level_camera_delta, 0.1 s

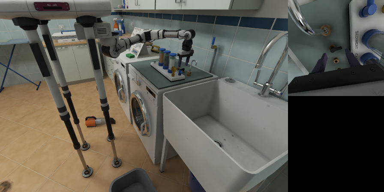R 306 378 1060, -4 100 9, -91 0 -41, 58. Base. Camera 1307, 0 53 85, 100 1 0

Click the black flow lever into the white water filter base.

R503514500500497501500 B500500500
